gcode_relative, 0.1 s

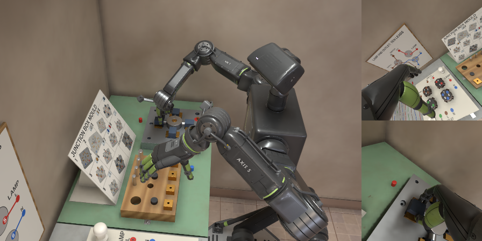R 472 -314 77, 4 2 -100, -1 -100 -2, 29, tips 14 24 124, 23 68 125, 6 68 125, -10 43 56, -22 42 51. L 352 390 471, 0 0 -100, -100 0 0, 96, tips 15 12 123, 21 -106 124, 4 -106 125, -13 -107 122, -28 -104 102. Base. Camera 278 1019 1173, 6 -77 -63, -99 -10 3

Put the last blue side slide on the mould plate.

T1 G91 G1 X0.1 Y-0.2 Z0.5 A0.0 B0.0 C0.0 S33.3
T1 M100 (thumb) 0.5 -2.6 0.1
T1 M100 (index) 0.0 2.8 0.0
T1 M100 (middle) -0.1 2.8 0.1
